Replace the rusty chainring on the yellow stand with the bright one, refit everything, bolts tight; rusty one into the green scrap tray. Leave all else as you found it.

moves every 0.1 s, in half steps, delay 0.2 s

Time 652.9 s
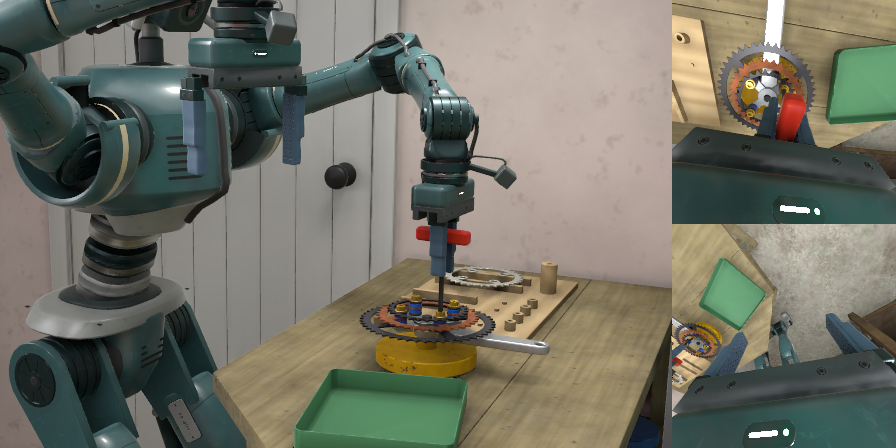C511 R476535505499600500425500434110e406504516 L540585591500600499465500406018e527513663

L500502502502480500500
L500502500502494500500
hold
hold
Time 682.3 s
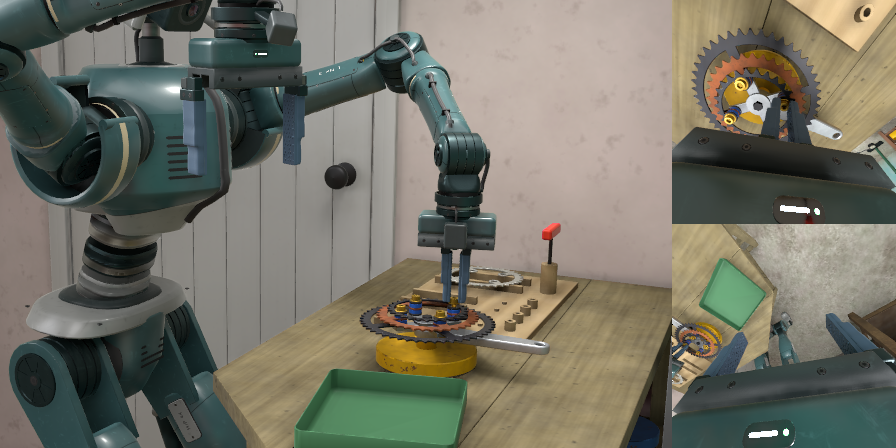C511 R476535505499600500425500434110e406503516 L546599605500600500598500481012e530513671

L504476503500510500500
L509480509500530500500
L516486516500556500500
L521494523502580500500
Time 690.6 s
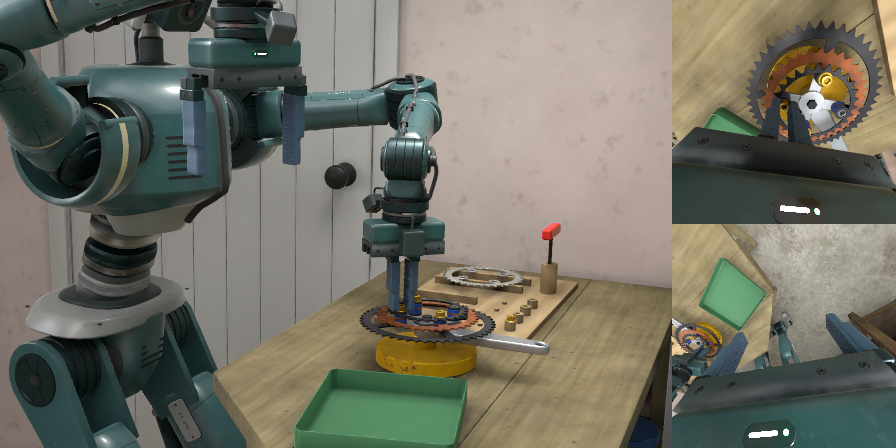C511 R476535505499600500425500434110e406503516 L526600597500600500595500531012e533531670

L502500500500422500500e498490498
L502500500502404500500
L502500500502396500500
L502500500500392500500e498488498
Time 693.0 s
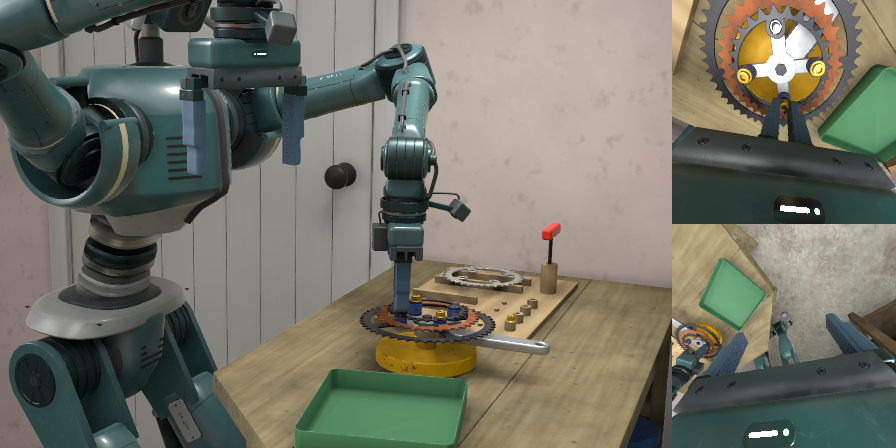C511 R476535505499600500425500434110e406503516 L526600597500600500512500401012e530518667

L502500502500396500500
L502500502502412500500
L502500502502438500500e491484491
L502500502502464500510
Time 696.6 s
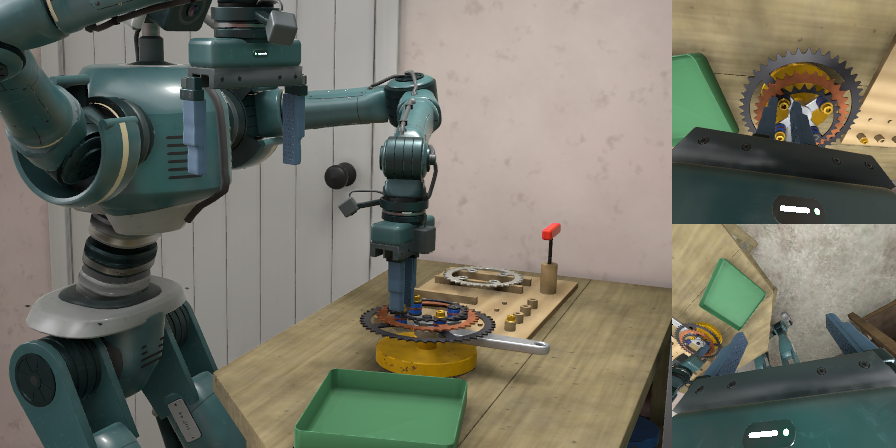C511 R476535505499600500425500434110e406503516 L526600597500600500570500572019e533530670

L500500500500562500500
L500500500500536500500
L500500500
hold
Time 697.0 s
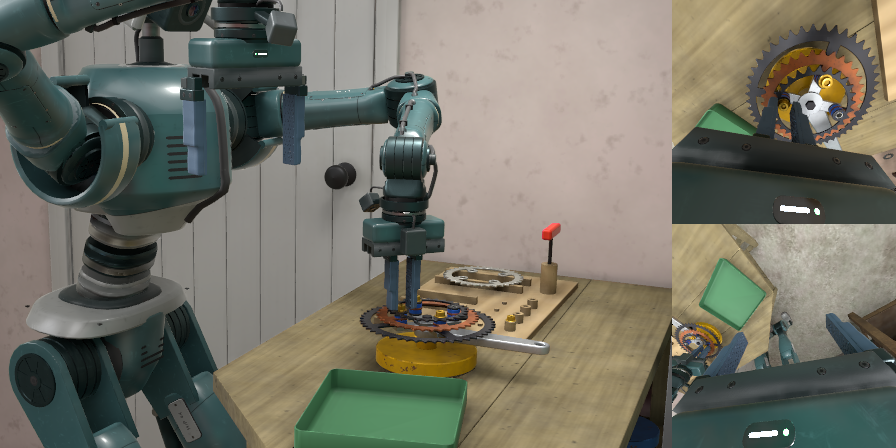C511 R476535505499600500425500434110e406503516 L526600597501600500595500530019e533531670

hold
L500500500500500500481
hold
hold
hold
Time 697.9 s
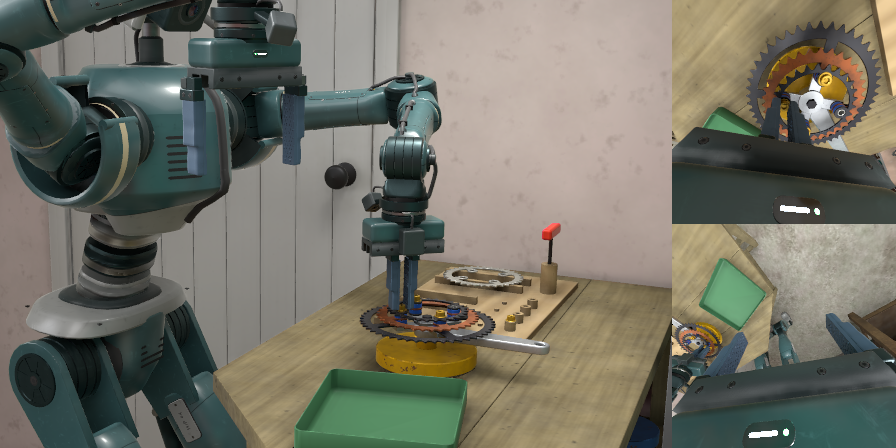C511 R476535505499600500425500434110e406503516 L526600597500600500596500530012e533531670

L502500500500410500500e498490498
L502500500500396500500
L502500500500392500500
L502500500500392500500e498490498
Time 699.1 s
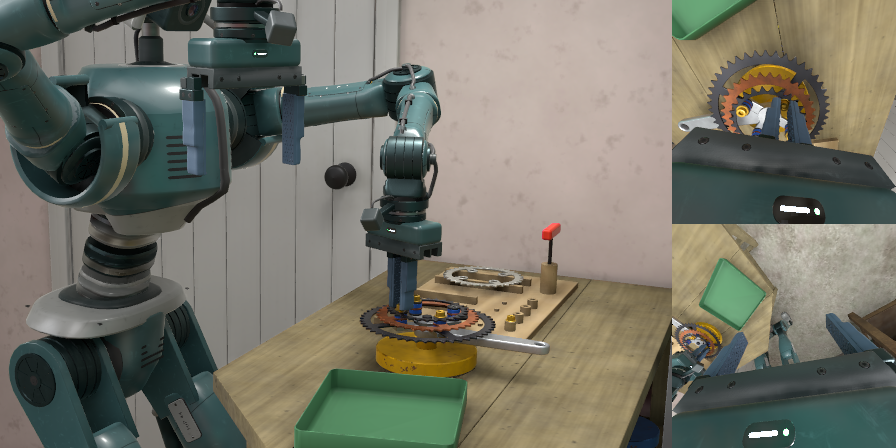C511 R476535505499600500425500434110e406503516 L526600597500600500420500561012e532526669

L502500500500392500500
L502500500500392500500
L502500500500392500500e495484495
L502500500500392500500
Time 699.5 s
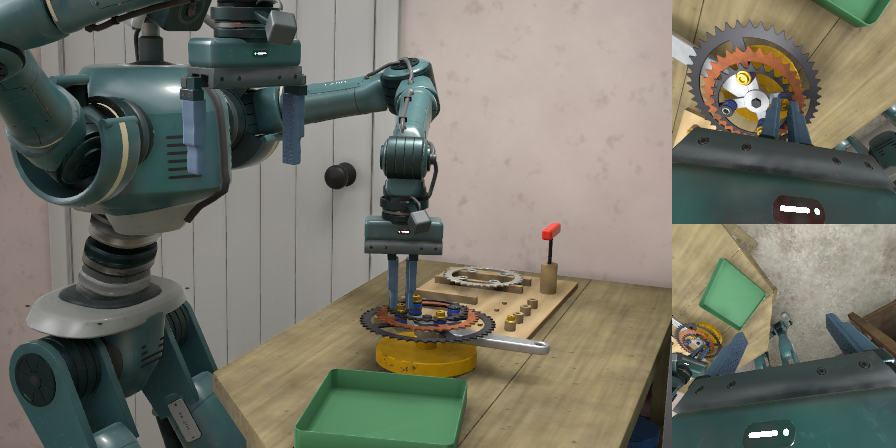C511 R476535505500600500425500434110e406503516 L526600597500600500401500483012e532524669

L502500500502392500500
L502500500502392500500e495484493
L502500500500392498500
L502500500500392498500e493480493
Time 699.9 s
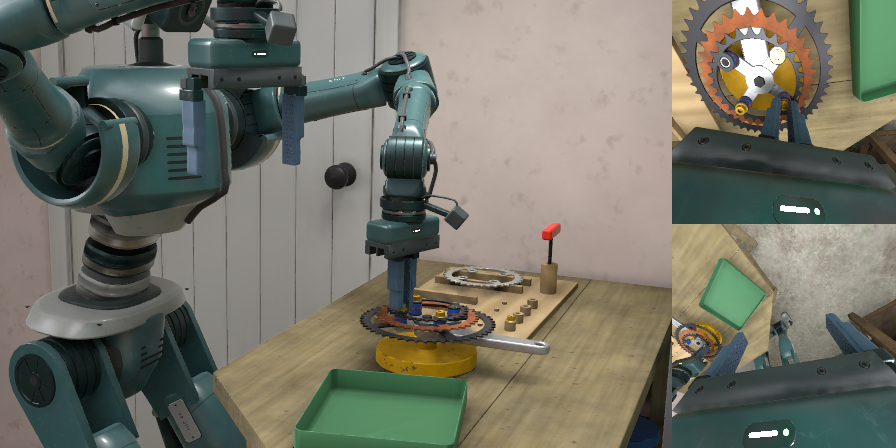C511 R476535505499600500425500434110e406503516 L526600597500600500445500417012e531520668

L502500500500394500500
L502500500500394500500e491480493
L502500500502392500500
L502502502502394500500
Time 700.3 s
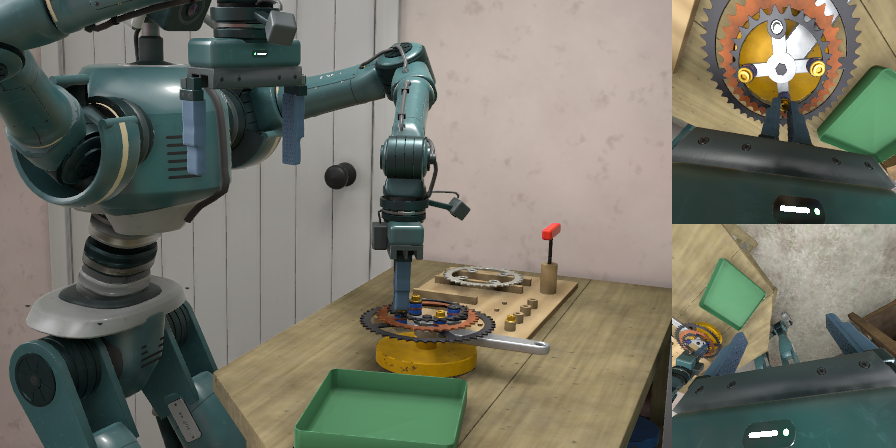C511 R476535505500600500425500434110e406503516 L526599597500600500513500401012e530517667

L502502502500402498500e491480491
L502502502500424498500
L502502502502450500510
L502502502502476500508
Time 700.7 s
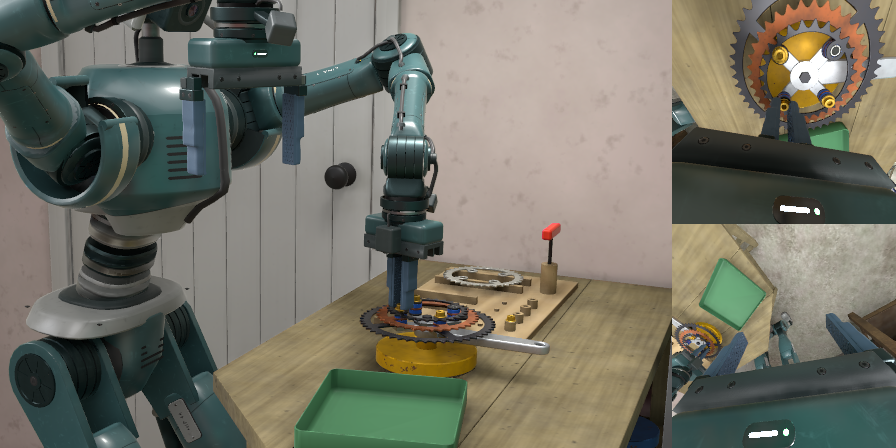C511 R476535505500600500425500433110e406503516 L526599597500600500583500445012e528513665

hold
hold
L500500500500502498500
L500500500500516500500
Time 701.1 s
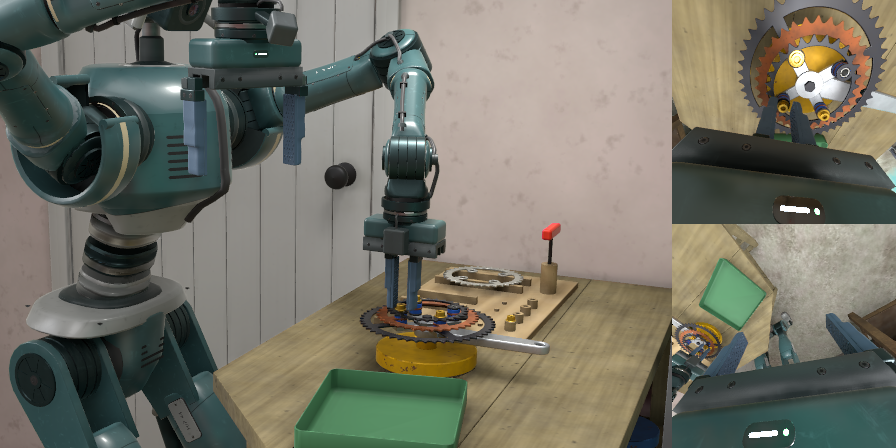C511 R477535505499600500425500434110e406503516 L526600598500600500591500459020e527512665

L500500500500536500500
L500500500500564500500e503508504
L498500500500590500500
L500498498500602500500e509518509
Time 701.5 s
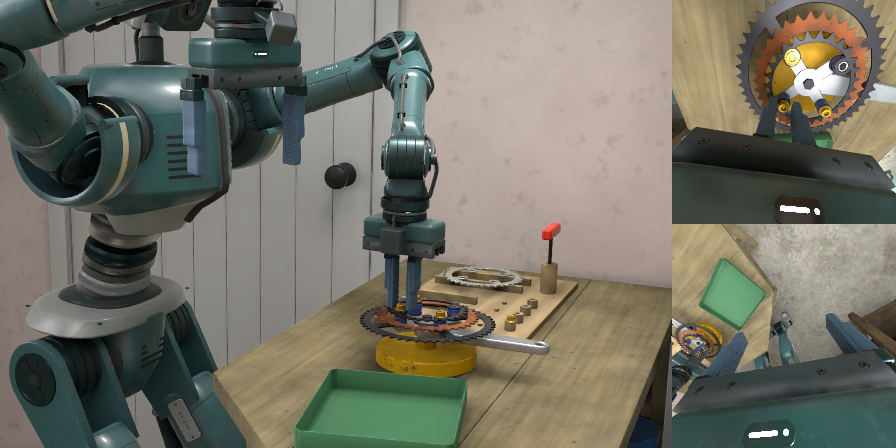C511 R476535505499600500425500434110e406503516 L526600598500600500581500442020e528514665

L500500500500606502500
L500500500500608502500e507516507
L500500500500608500500
L500500500500608500500
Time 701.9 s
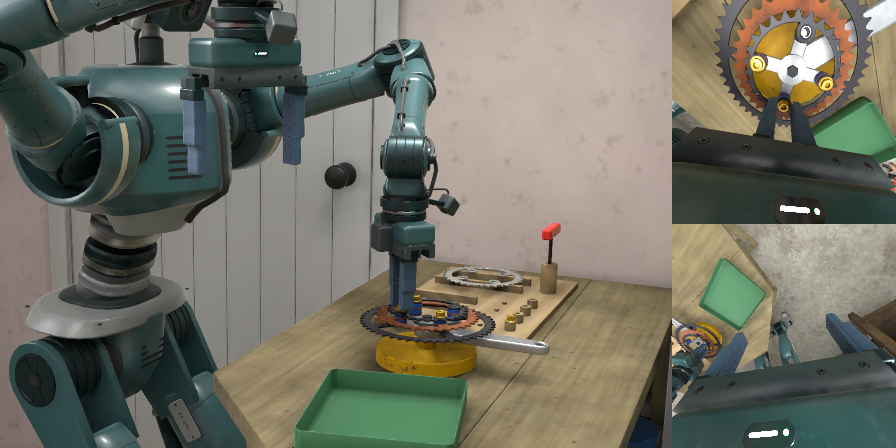C511 R476535505499600500425500434110e406503516 L526600597500600500517500402020e530518667

L500500500500608500500e505514505
L500500500500606500500
L500500498500606500500e504512503
L500500500500608500500
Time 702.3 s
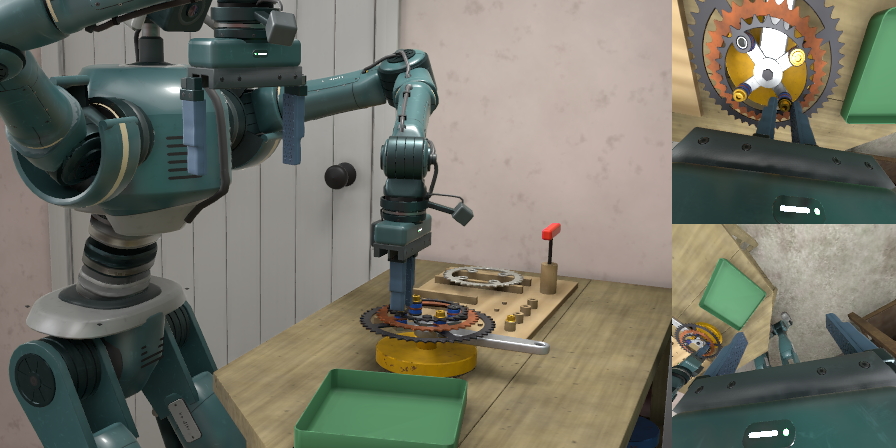C511 R476535505499600500425500433110e406503516 L526599597500600500440500420020e531521668

L500500500500608500500e503512504
L500500500500608500500
L500500500500608500500e502508500
L500500500500608500500
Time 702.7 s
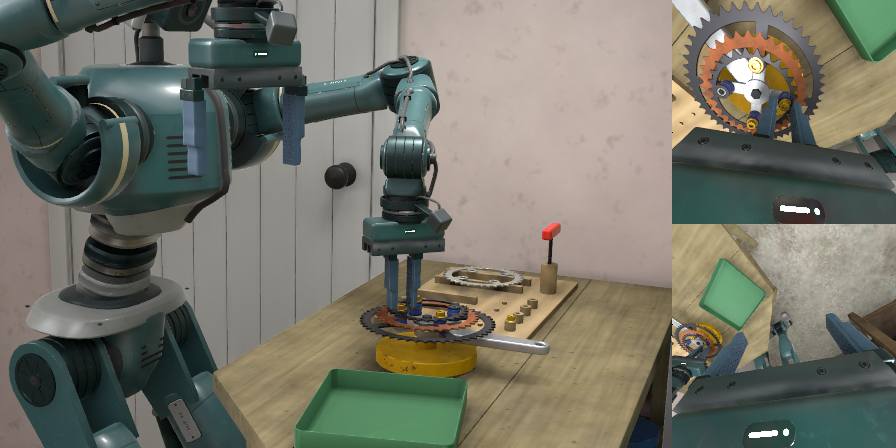C511 R476535505499600500425500434110e406503516 L526599597501600500401501489020e532524669

L500500500500608500500
L500500500500606500500e502510500
L500500500500606500500
L500500498500608500500
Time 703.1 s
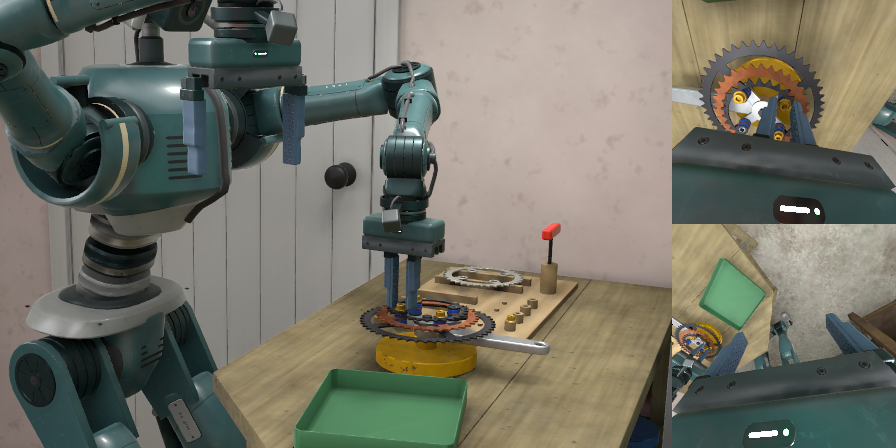C511 R476535505499600500425500434110e406503516 L526600597500600500424500565020e533526670

L500500500500608500500e502508502
L500500500500608500500
L500500500500608500500e502508502
L500502500500608500500
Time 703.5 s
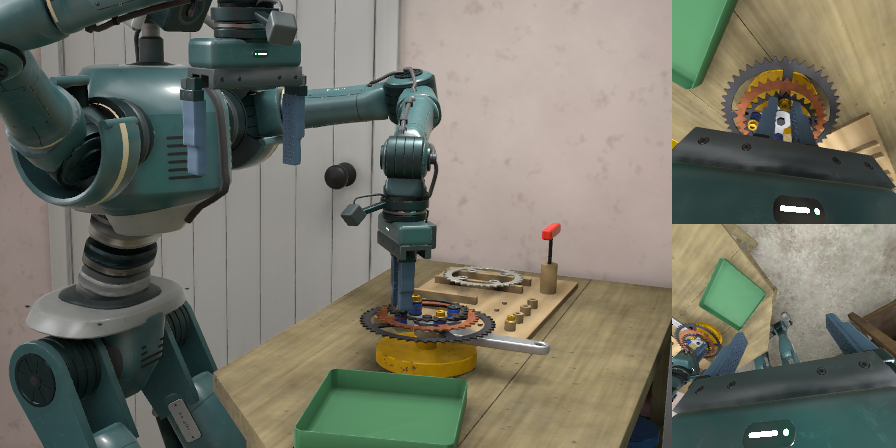C511 R476535505499600500425500434110e406503516 L526599597500600500495500600020e533529670

L500500500500606500500e500504498
L500500500500604500500
L500500500500598500500
L500500500500576500500e500502500
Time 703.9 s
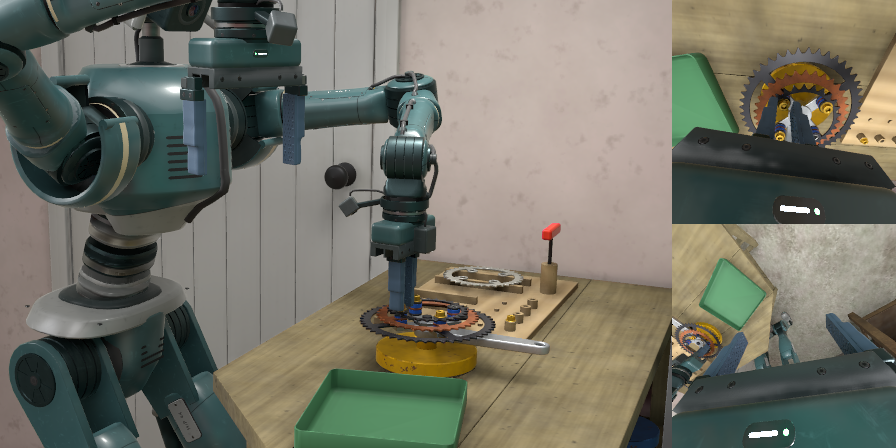C511 R476535505499600500425500434110e406503516 L526600597500600500569500572020e533530670

L500500500500550500500
L500500500500524500500
hold
L500500500
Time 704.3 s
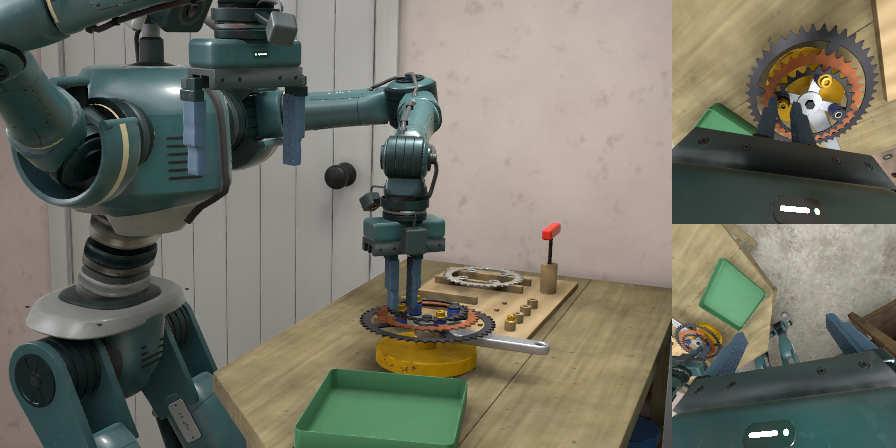C511 R476535505499600500425500434110e406503516 L526600597500600500595500530020e533531670

L500500500500500500500
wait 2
L500500500500504500500
L498500500500508500500
L498500500500510500500
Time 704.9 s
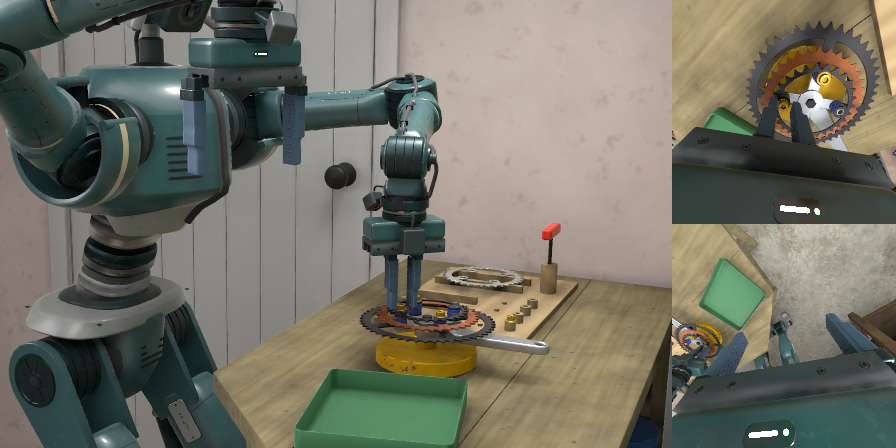C511 R476535505499600500425500434110e406503516 L526600597500600500596500528020e533531670

L500500500500510500500
L500500500500508500500
hold
hold
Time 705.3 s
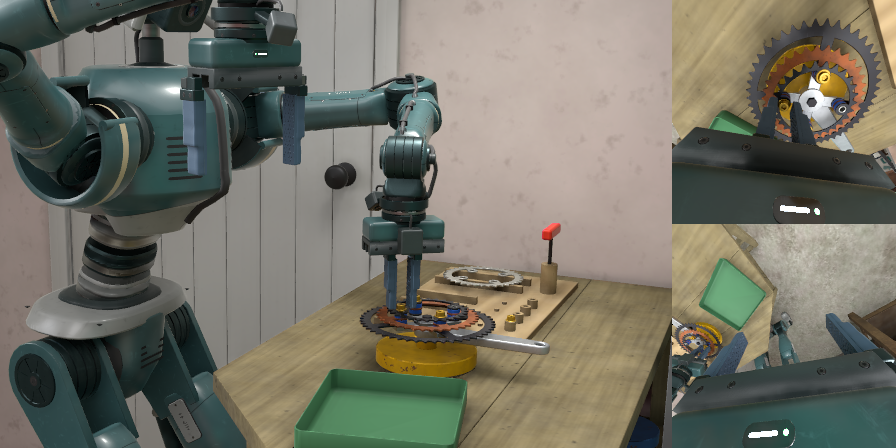C511 R476535505499600500425500434110e406503516 L526600597500600500598500522020e533531670

L500500500500500500490
hold
hold
hold
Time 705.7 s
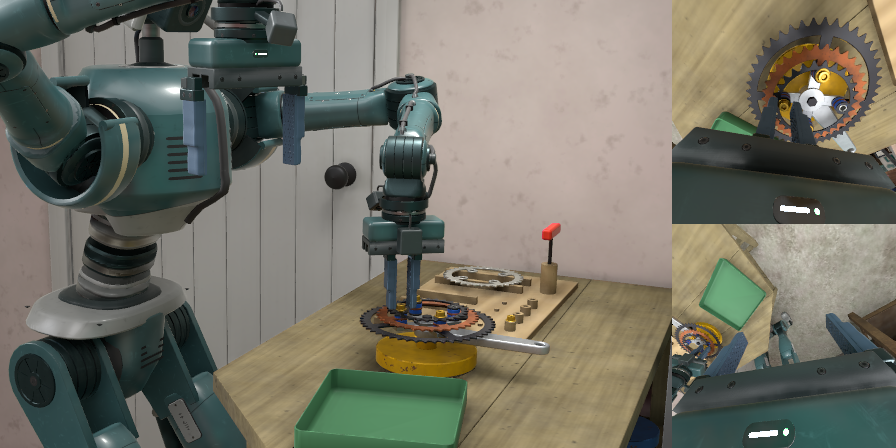C511 R476535505499600500425500434110e406503516 L526600597500600500598500520013e533531670

L500502500500496500500
L500502500500482500497
L500502500500464500500
L500502500500436500500e500494502
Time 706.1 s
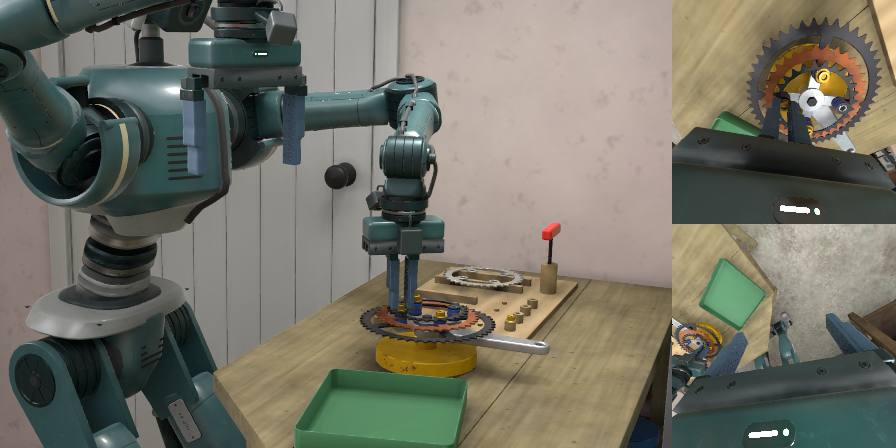C511 R476535505499600500425500434110e406503516 L526600597500600500597500523012e533531670

L500502500500410500500
L500502500500398500500e498490498
L500502500500394500500
L500502500500392500500
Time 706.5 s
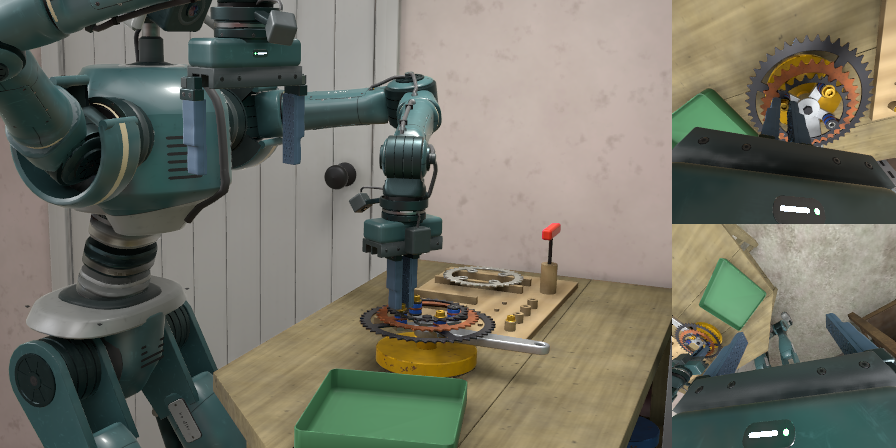C511 R476535505500600500425500434110e406503516 L526599597500600500571500570012e533530670

L500502500500392500500e498492498
L500502500500392500500
L500502500500392500500e498490498
L500502500500392500500
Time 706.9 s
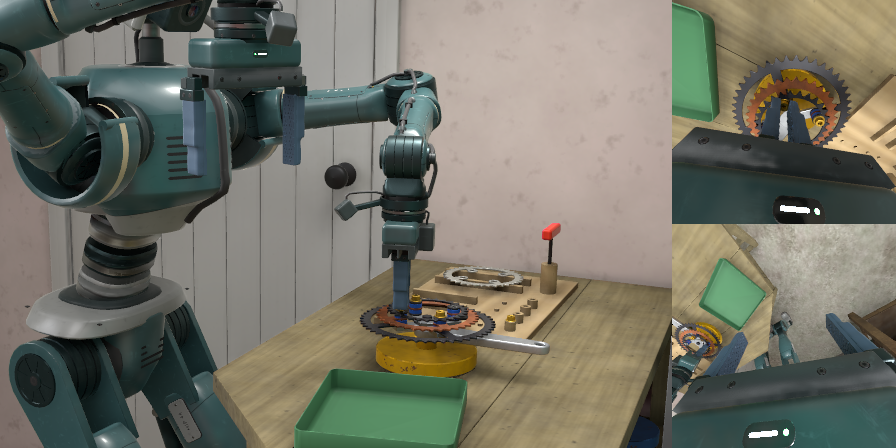C511 R476535505499600500425500434110e406503516 L526599597500600500498500600011e533528670

L500502500502392500500e497490494
L500502500500392500500
L500502500500392500500e498490500
L500502500500392500500
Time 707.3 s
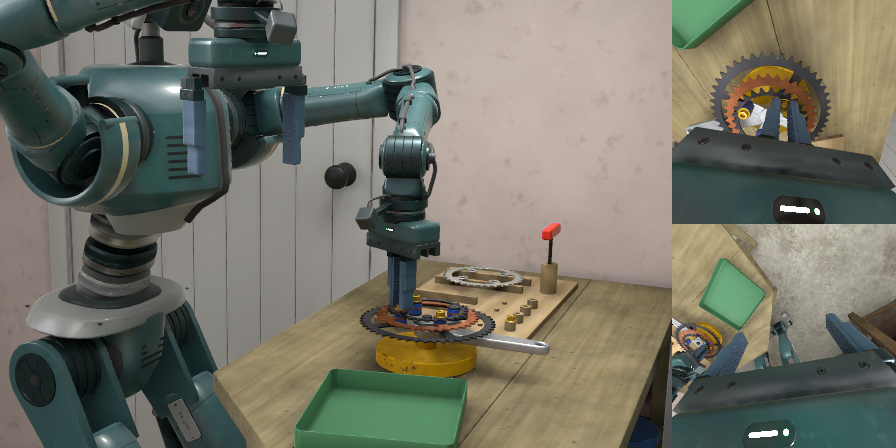C511 R476535505499600500425500434110e406503516 L526599597501600500425500566011e532526669

L500502500500392500500e496486497
L500502500500392500500
L500502500500392500500
L500502500500392500500e496486497
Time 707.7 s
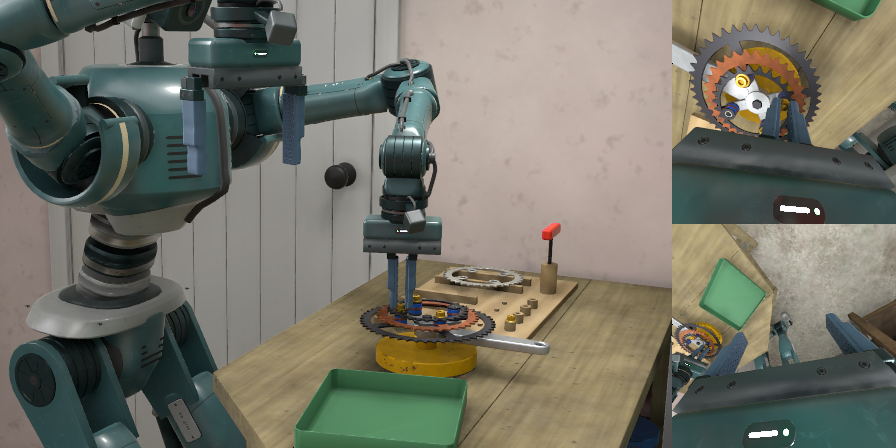C511 R476535505499600500425500434110e406503516 L526599597501600500400501501011e532524669

L500502500500392500500
L500502500500392500500e495484495
L502502500500392500500
L502502500500392500500
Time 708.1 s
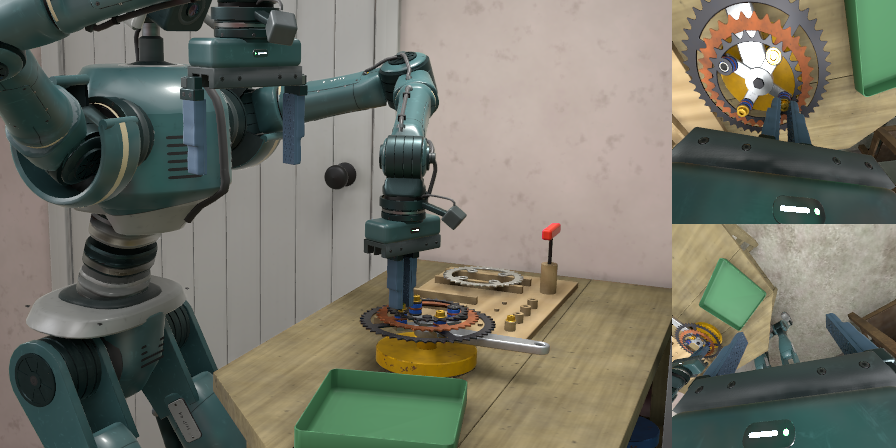C511 R476535505500600500425500434110e406503516 L526599597500600500439500421011e531520668

L502500500500392500500e493482493
L502500500500392500500
L502500500500392498500
L502498502500394498500e491480493
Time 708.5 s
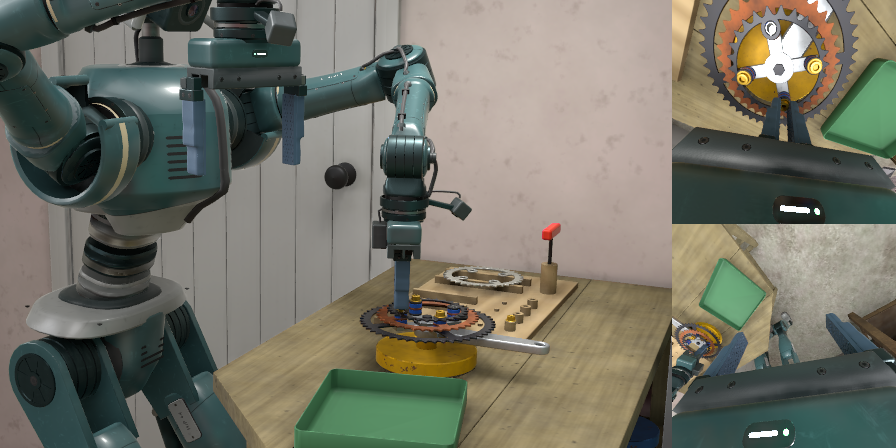C511 R476535505499600500425500434110e406503516 L526599597500600500516500401011e529517667

L502498502500400500500
L500498500500424500500
L500498500500450500500
L500498500500476500500
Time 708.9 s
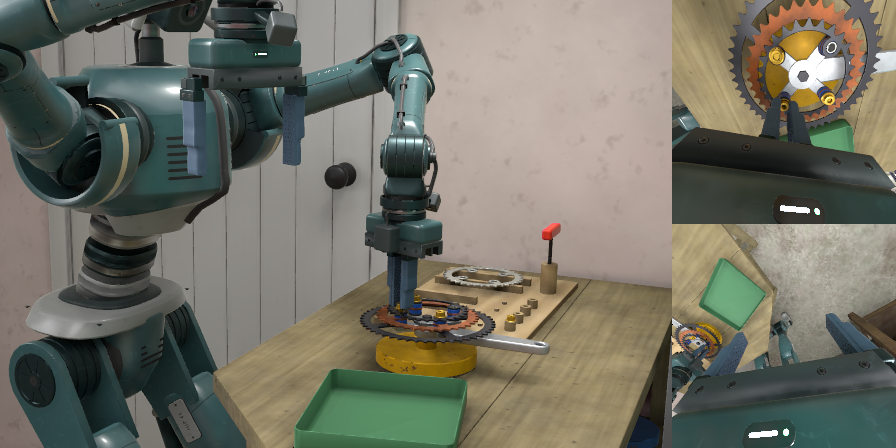C511 R476535505499600500425500434110e406503516 L526599597500600500580500440011e528514666

hold
hold
L500492500e496488499
L500484502
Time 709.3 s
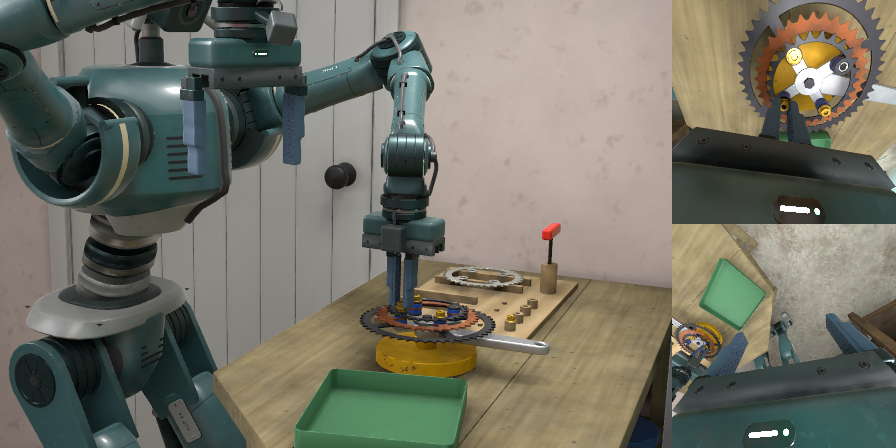C511 R476535505499600500425500434110e406503516 L526599597500600500588500453011e528513666

L500476502
L504474503500504500500
L513480510500520500500
L526488520500540500500
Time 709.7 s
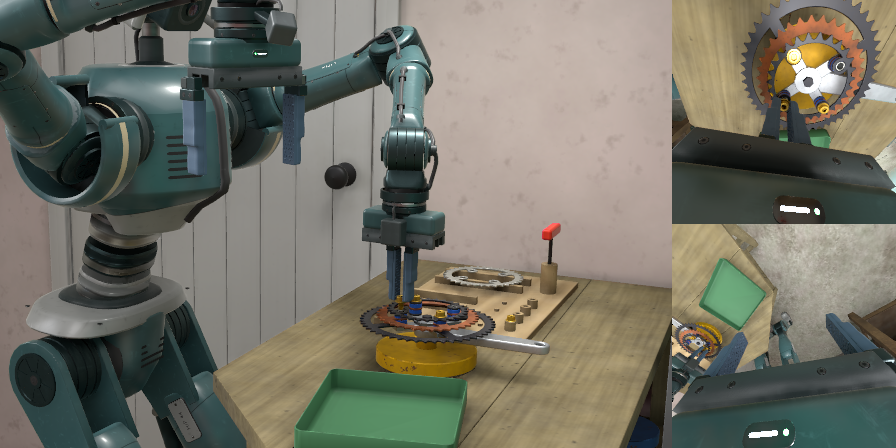C511 R476535505499600500425500434110e406503516 L526595598500600500588500453011e527510667

L538494531500564500500
L549496543500582500500e516516547
L554498548500594500500e515516552
L556500550500600500500e513520552
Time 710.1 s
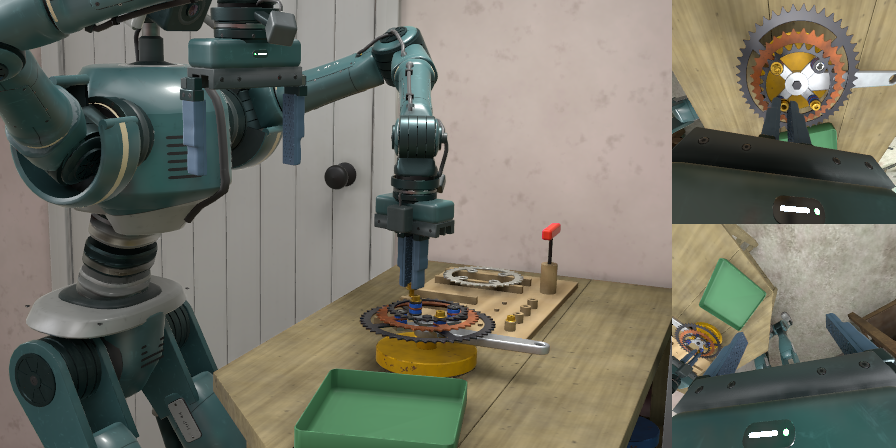C511 R476535505499600500425500434110e406503516 L532592603500600500565500424011e530513675

L558500550500600500500e512522550
L558500550500600500500e510522548
L558500548500600500500e506518543
L558500550500600500500
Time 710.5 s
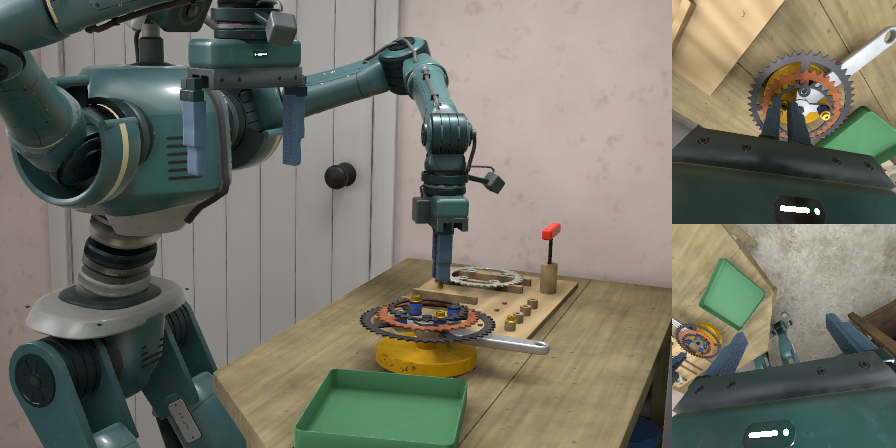C511 R476535505499600500425500434110e406503516 L545592614500600500496500400011e533517686

L558500550500602500500
L560500550502602500500
L558500548500600498500e500512528
L558500548500600500500e498510528
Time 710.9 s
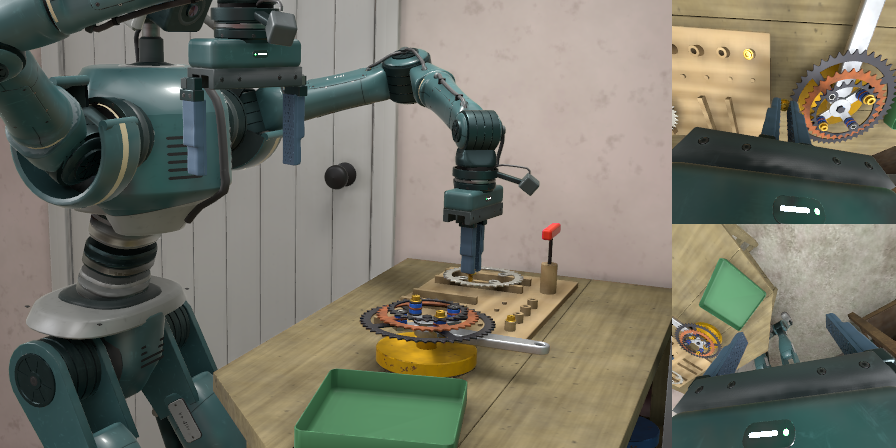C511 R476535505499600500425500434110e406503516 L556592624500600500435500424011e533521694

L558500550500602500500e499512526
L556506550500598500500
L547522541500584500500
L536540531500566498500
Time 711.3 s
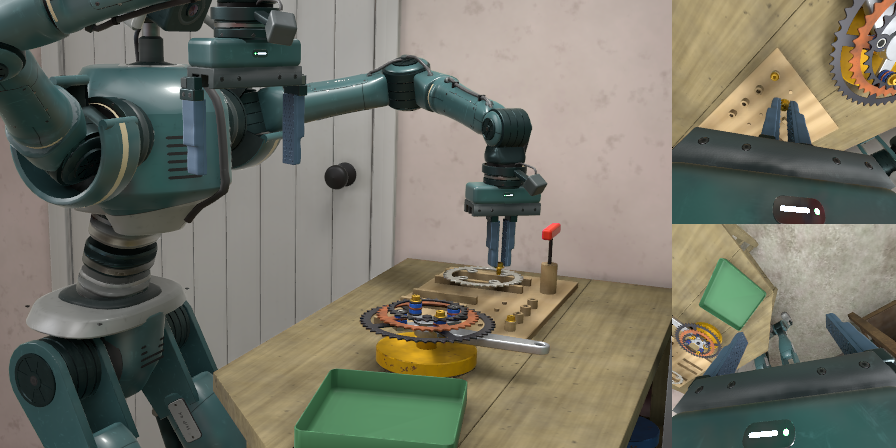C511 R476535505500600500425500434110e406503516 L569592635500600500400500490011e533524700

L524554519500542498500
L513558510500522500500
L506546503500510500500
L502530500e501506496
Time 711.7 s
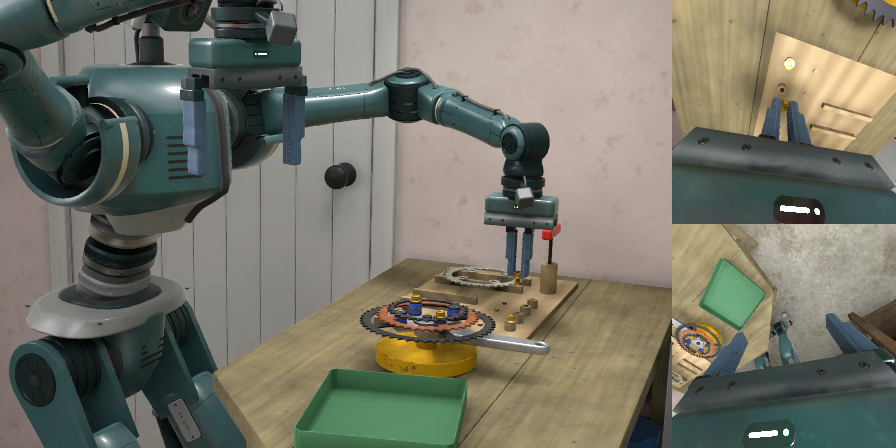C511 R476535505499600500425500434110e406503516 L578602643500600500409500541011e534532702

L500514500
hold
hold
hold
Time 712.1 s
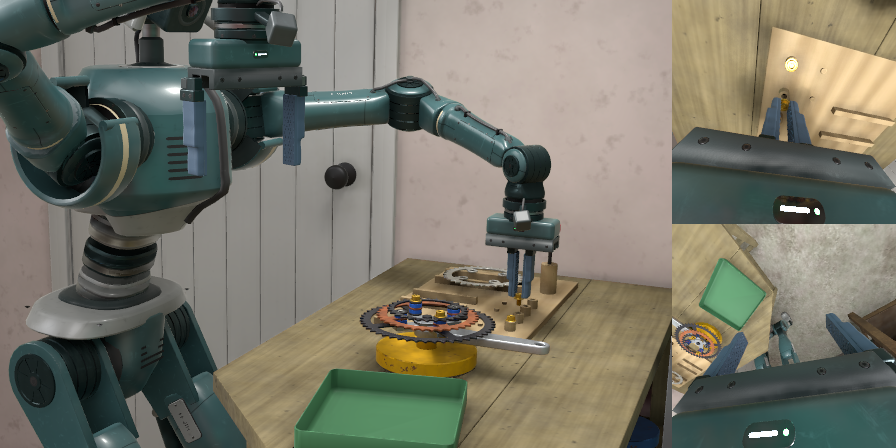C511 R476535505499600500425500434110e406503516 L578608643500600500410500543011e534533701

L500508500
L500516500
L500516500
L500510500
L500508500
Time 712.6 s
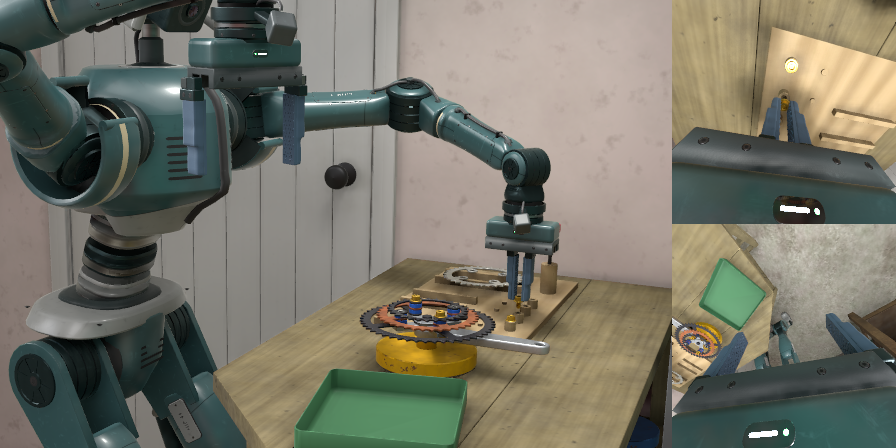C511 R476535505499600500425500434110e406503516 L578610643500600500410500543011e535535700

L500506500
L500508500
L500510500
L500512500
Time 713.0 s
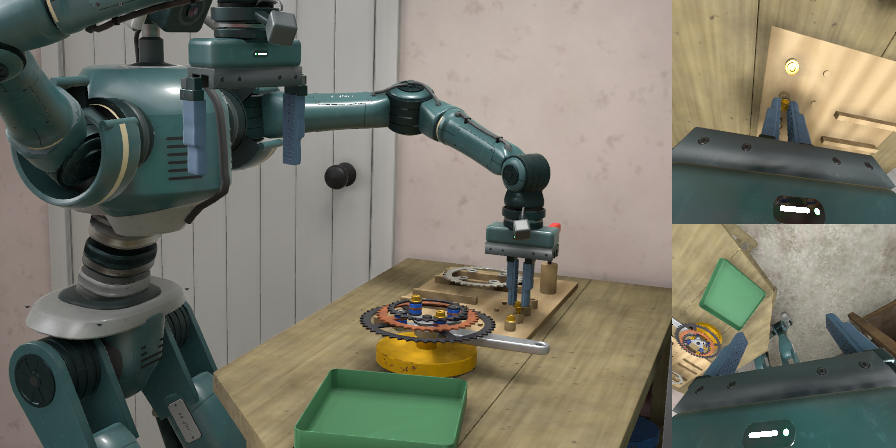C511 R476535505499600500425500434110e406503516 L578611643500600500410500543011e535535700

L500510500
L500506500
hold
hold
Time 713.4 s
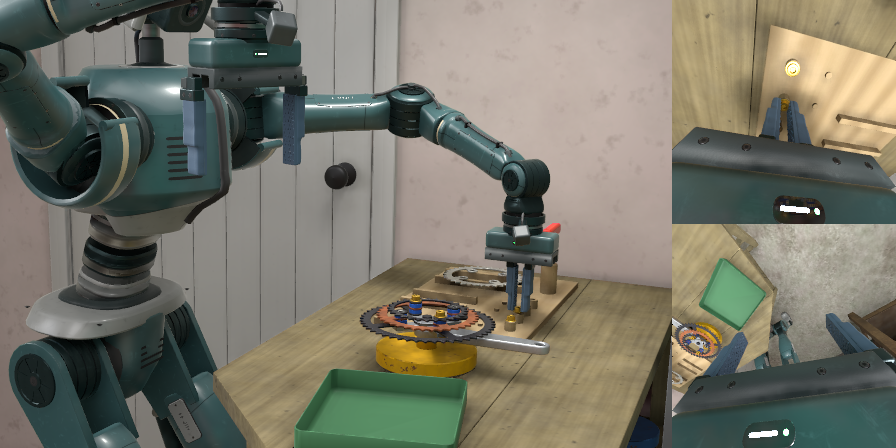C511 R476535505499600500425500434110e406503516 L578614643500600501410500543011e535536700

L498500500500500500508
hold
L500500500
hold
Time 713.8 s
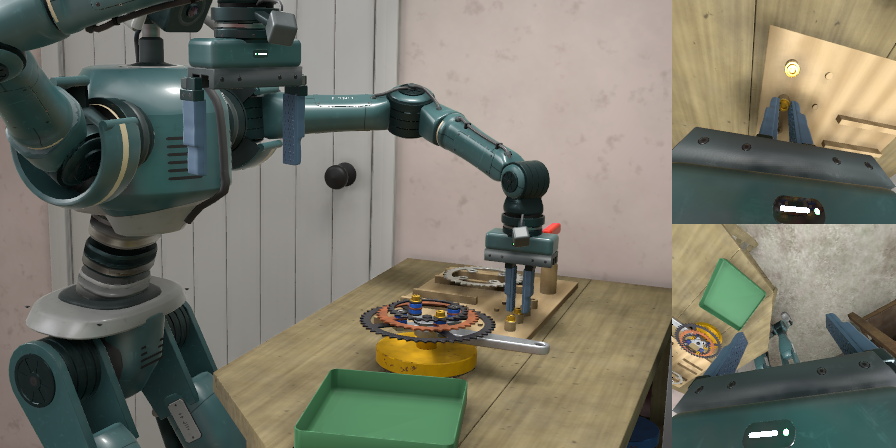C511 R476535505499600500425500434110e406503516 L578614643500600501410500543019e535536700

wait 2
L500490500
L500476500
L500452500
L496434497500504500500
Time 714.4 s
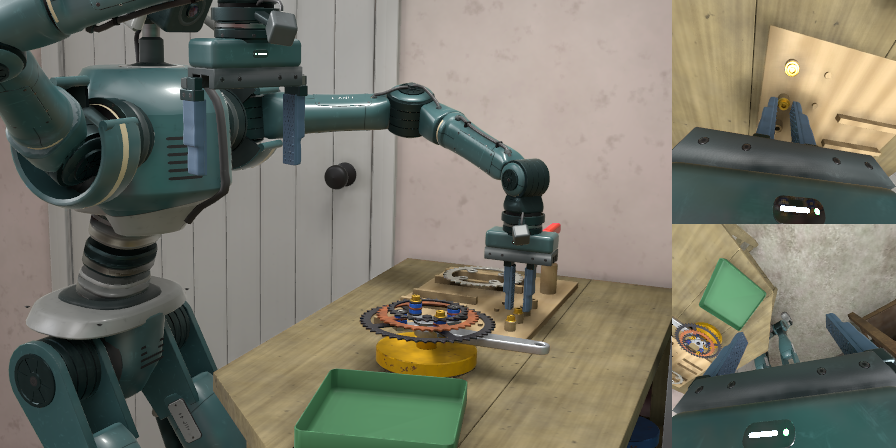C511 R476535505499600500425500434110e406503516 L578612643500600500410500543019e535535700

L487430492500520500500e495462507
L474436482500538500504
L458456470500562500500
L443478460502584500500
